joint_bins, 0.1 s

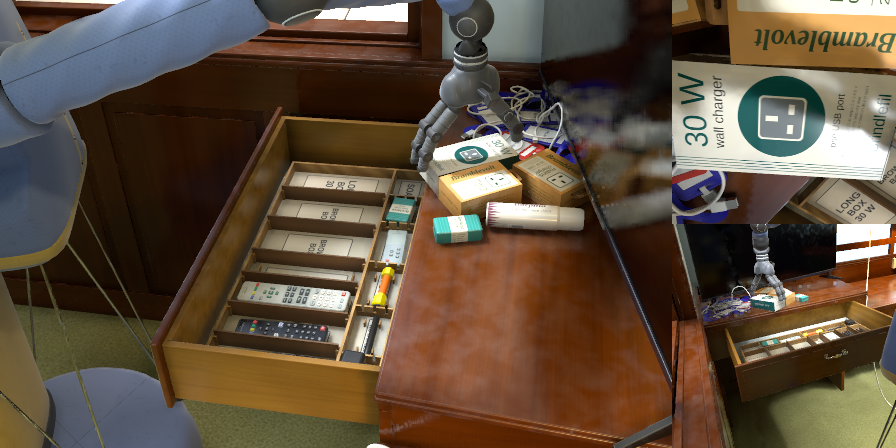R joints 113 9 -124 75 -66 28 -39, 912 -11 910, 1 0 -100, -97 -25 -1, 152, tips 0 -101 170, 15 101 171, -15 102 170. Torso joints 593. Base. Camera 589 -1397 1823, 4 79 -61, 99 -9 -7

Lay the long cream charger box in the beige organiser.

127 128 128 128 128 127 128 255 128 128 128 128 128 128 128 128 128 128 128 128 128
